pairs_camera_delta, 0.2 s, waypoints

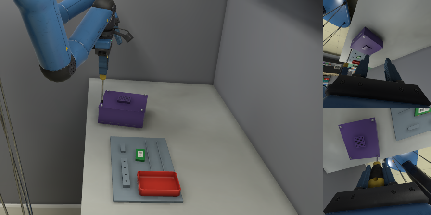R -208 -139 1544, -8 87 49, 0 49 -87, 31. L -198 -269 1782, 33 94 -7, 82 -25 52, 44. Base. Camera 735, 11 -91 -40

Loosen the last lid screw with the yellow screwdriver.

R: position x=-1 y=+1 z=-1 rotation rx=-2.0 ry=+24.6 rz=+13.6 grip=-31 | L: position x=+0 y=+1 z=-1 rotation rx=-0.3 ry=+0.3 rz=+0.5 | base forward=+0 left=+0 turn_left=+0.0
